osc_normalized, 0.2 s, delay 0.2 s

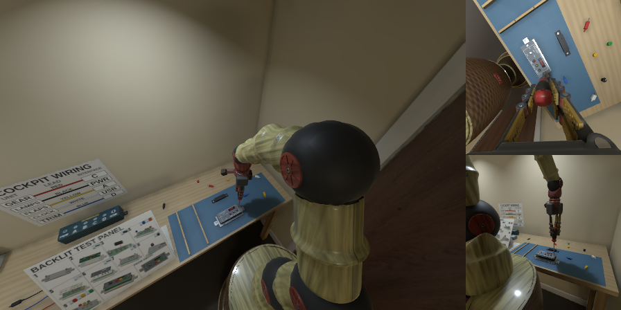R 426 -66 1069, 0 0 -100, 92 -40 0, 31. Base. Camera 49 156 1779, 64 -30 -71, -43 -90 0

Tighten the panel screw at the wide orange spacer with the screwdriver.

[0.013, 0.007, 0.006, -0.005, -0.001, 0.675, 0.66, 0.000, 0.000, 0.000]
